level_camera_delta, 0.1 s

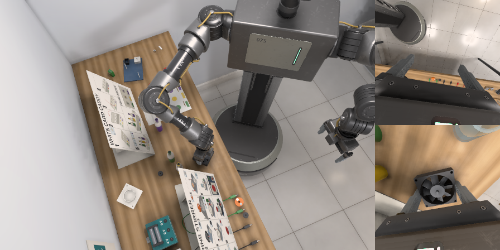R -2 1318 443, 0 100 0, 46 0 89, 79. L 465 1011 368, 0 100 0, 33 0 -95, 110. Base. Camera 1338, -5 91 42, 100 6 0

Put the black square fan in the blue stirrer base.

R500494500500500500492 L500500500 B500500500
